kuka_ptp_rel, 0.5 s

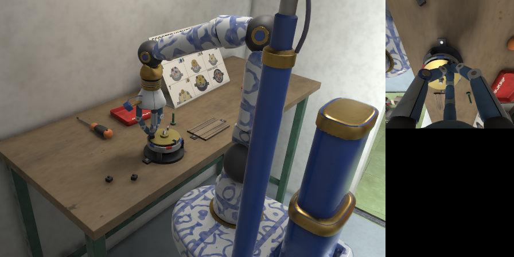R joints -85 -12 -70 119 -12 65 50, 384 40 93, 0 0 -100, 87 -49 0, 0, tips 0 -6 147, 7 4 147, -6 4 147. Torso joints 413. Base. Camera -329 700 667, 55 -67 -50, -75 -66 6

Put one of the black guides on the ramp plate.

PTP_REL {A1 0.81, A2 -0.69, A3 1.39, A4 -0.89, A5 -0.46, A6 1.43, A7 0.57}
SET_thumb({thumb_x 0.0, thumb_y -1.4, thumb_z 0.7})
SET_middle({middle_x -0.3, middle_y 1.0, middle_z 0.7})
